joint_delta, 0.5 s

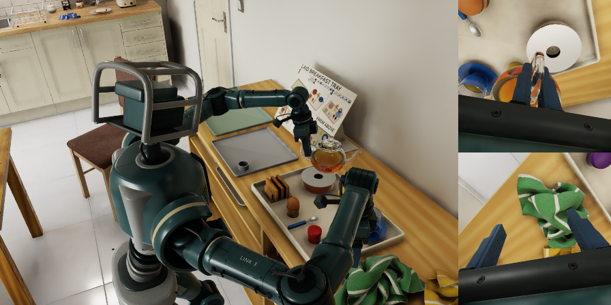R joints 116 66 -102 107 -77 98 -110, 422 -326 205, 1 0 -100, 50 87 1, 84. L joints 95 30 -83 77 91 -88 9, 571 129 183, 15 -14 -98, 64 77 -1, 10. Torso joints 382. Base. Camera -81 -894 976, 28 79 -55, 93 -37 -6

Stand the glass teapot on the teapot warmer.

R500501500501500500500500 L498531503491482501562490 B500500500
